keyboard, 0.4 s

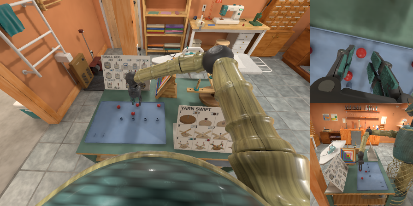R -143 703 601, 1 100 0, 99 -1 -10, 41. Base. Head 3 50. Camera 1565, 0 77 64, 100 0 0

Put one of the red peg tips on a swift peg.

> d1 f2
